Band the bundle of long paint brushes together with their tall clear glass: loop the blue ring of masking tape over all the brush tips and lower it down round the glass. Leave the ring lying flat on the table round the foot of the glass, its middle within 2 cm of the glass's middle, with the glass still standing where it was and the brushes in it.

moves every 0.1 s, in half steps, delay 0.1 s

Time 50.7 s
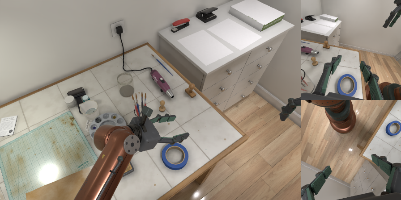C553 R624641333500600500402500520138e703582297 L525662342576550541548500412063e454632228

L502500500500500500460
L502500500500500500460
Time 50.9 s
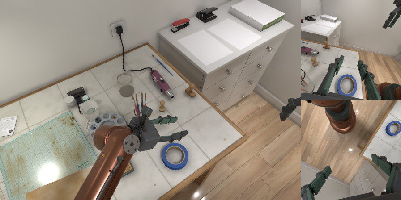C553 R624641333500600500402500520138e703582297 L525662342576550541548500412045e454633228

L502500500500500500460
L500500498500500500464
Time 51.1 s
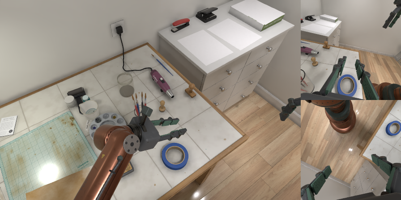C553 R624641333500600500402500521138e703582297 L525662342576550541548500412027e454633228

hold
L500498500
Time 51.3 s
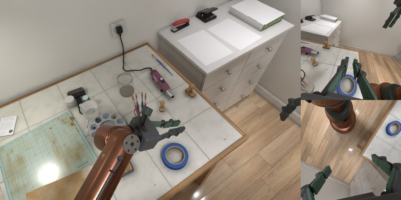C553 R624641333500600500402500521138e703582297 L525662342576550541548500412009e454633228

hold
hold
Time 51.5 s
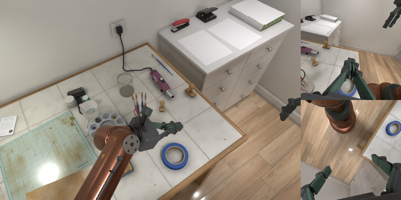C553 R624641333500600500402500521138e703582297 L525661342576550541548500412000e454633228

L500508492500504498540
L499518484501506496540
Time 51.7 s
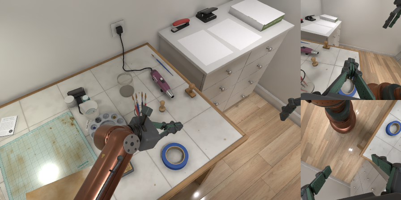C553 R624641333500600500402500521138e703582297 L525662342576550541547500412000e454633228

L497528477499508496540
L493534474499508496540
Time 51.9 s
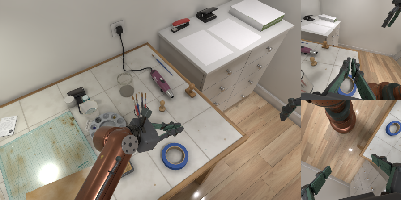C553 R624641333500600500402500521138e703582297 L525664340578549539545499411014e454635227

L490542471501506496540
L486552470501504496540
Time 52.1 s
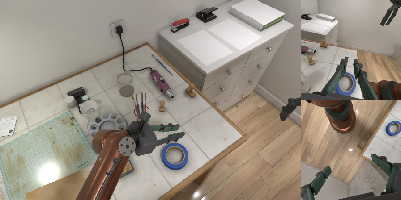C553 R624641333500600500402500521138e703582297 L524667338579548537544498410032e455638225

L485562472500500498540
L485568474500498500540
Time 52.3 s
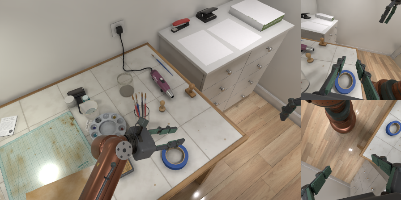C553 R624641333500600500402500521138e703582297 L523672336580547537543498410050e456641222

L486570479500496502540
L485570483500496502540
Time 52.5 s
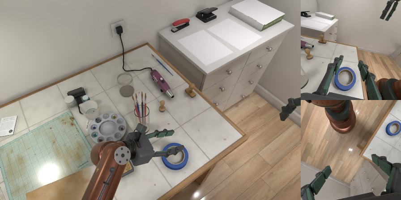C553 R624641333500600500402500521138e703582297 L521678334580547538544498410068e457643220

L486568487499496504540
L486566487501496504540
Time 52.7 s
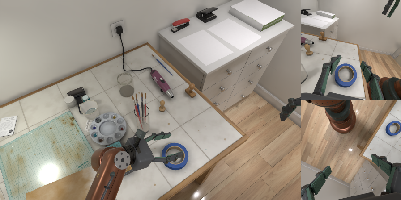C553 R624641333500600500402500521138e703582297 L520683333579548539545499411086e458645218

L488560489501496504540
L490552490499496504540
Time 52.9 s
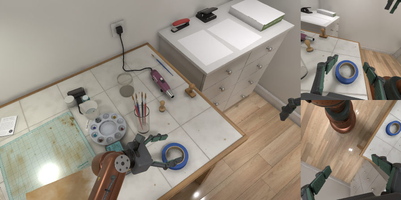C553 R624641333500600500402500521138e703582297 L519689332578548540546499411103e459647217

L491542492499498504535
L493534494499498504500
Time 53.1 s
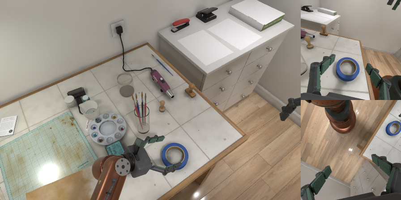C553 R624641333500600500402500521138e703582297 L518693331577549540547500412121e459648216

L497522495
hold
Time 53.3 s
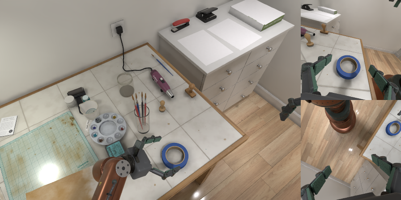C553 R624641333500600500402500521138e703582297 L518695331577550541547500412138e460649215

hold
L500500500
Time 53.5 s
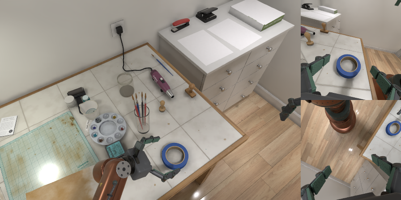C553 R624641333500600500402500521138e703582297 L518695331576550541547500412138e460649215

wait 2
L509514504
L519528508
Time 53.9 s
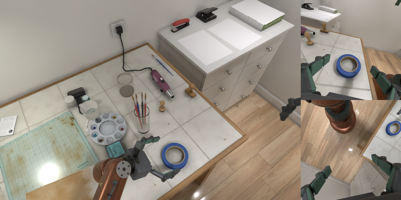C553 R624641333500600500402500521138e703582297 L518696331576550541547500412138e460649216

L528546514
L533556519
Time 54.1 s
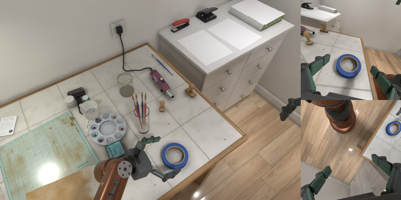C553 R624641333500600500402500521138e703582297 L520698331576550541547500412138e460650217

L535558518
L532552515
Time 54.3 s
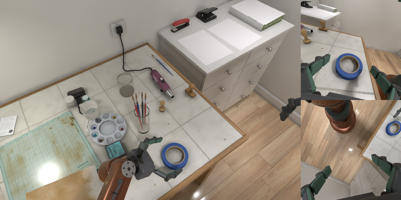C553 R624641333500600500402500521138e703582297 L522703333577550541547500412138e461653219

L524538511
L515526507500498500460
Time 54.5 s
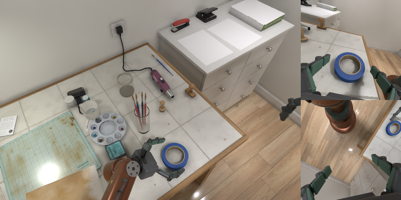C553 R624641333500600500402500520138e703582297 L525707334577550541547500412138e462656221

L509516504500498500460
L505510503500500500460
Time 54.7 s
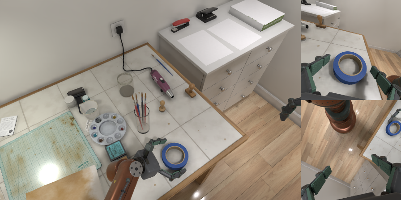C553 R624641333500600500402500520138e703582297 L526709335577550541547500412137e462657221

L504504501500500500460
L502502500500500500460
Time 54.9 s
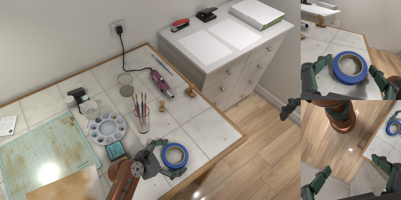C553 R624641333500600500402500520138e703582297 L526710335577550541547500412122e462657222

L502500498500500502460
L500500500500500502460
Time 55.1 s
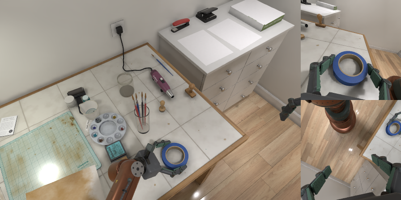C553 R624641333500600500402500521138e703582297 L527710335577550541547500412108e462657222

L500500500500500500490
L500500500500500500490
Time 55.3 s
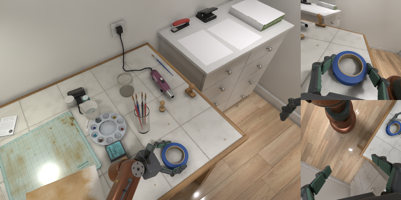C553 R624641333500600500402500521138e703582297 L527710335576550541547500412108e462657222

L500500500500500500490
hold
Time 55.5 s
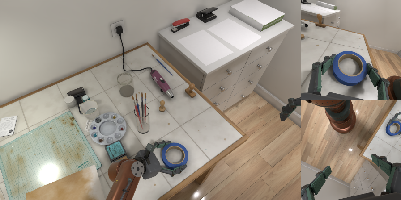C553 R624641333500600500402500521138e703582297 L527710335576550541547500412108e462657222

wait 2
L500476498
L500450500
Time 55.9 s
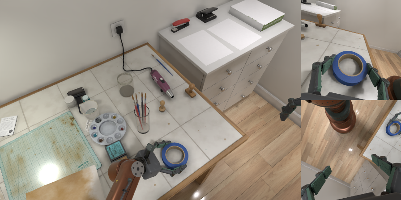C553 R624641333500600500402500521138e703582297 L527710335576550541547500412108e462657222

L497412503
L494388509
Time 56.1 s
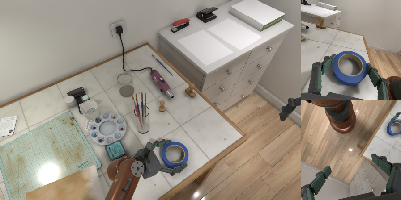C553 R624641333500600500402500521138e703582297 L526704335576550541548500412108e461653222

L488374516
L483368521
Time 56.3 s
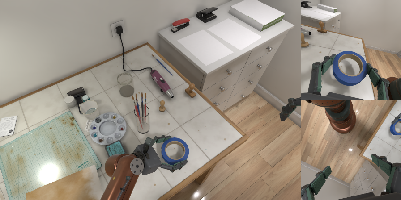C553 R624641333500600500402500521138e703582297 L526694336576551541547500412108e458648222

L478366526
L476366528
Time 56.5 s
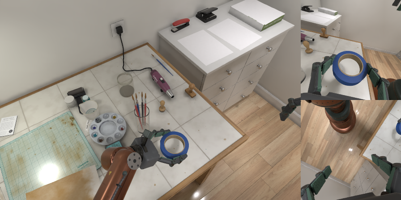C553 R624641333500600500402500521138e703582297 L524683339576551541547500412108e457644224

L475368531
L470370536e485450534
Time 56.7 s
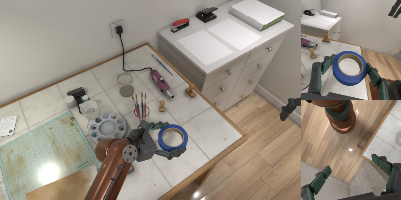C553 R624641333500600500402500521138e703582297 L521672341576550541547500412108e455640226

L464374545
L454382554
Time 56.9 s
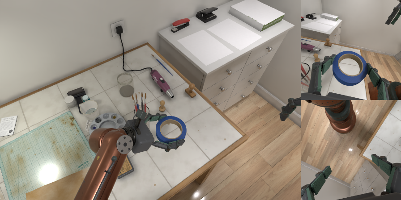C553 R624641333500600500402500521138e703582297 L519662344576550541547500412108e454635229

L443398568
L432416580
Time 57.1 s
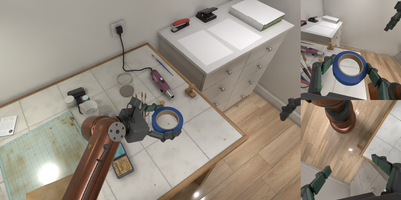C553 R624641333500600500402500520138e703582297 L514653349576550540547500412108e453632234

L422438590
L416458597
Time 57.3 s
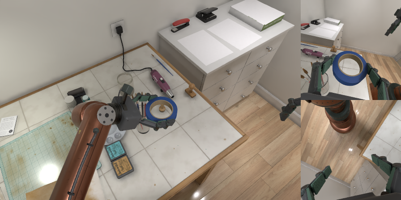C553 R624641333500600500402500520138e703582297 L508647356577550540547499412108e453628242

L414476598
L419492593
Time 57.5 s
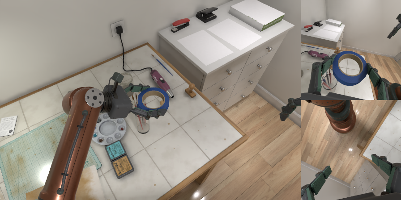C553 R624641333500600500402500521138e703582297 L501645365577550540546499411108e454625250

L430500579
L446504560
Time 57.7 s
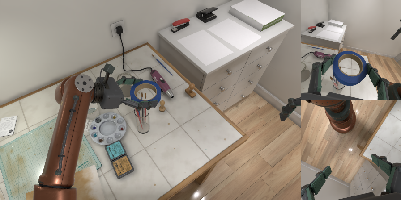C553 R624641333500600500402500521138e703582297 L495645372577550540546499411108e456624258

L468504536
L484502517
